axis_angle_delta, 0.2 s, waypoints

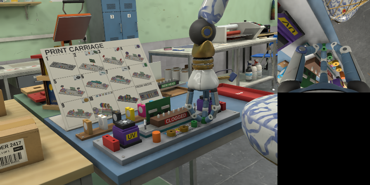R 340 109 19, 0 1 -100, -51 86 1, 12, tips 0 -13 145, 12 7 146, -13 7 145. Base. Camera -181 703 304, 80 -55 -24, -59 -81 -8

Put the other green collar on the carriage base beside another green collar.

position: 0.0 0.0 0.0; rotation: -0.01 0.00 -1.00 0.5; gripper: 0.3; thumb: 0.0 0.2 -0.1; index: -0.3 -0.2 -0.2; middle: 0.2 -0.1 -0.1
base: 0.0 0.0 0.0
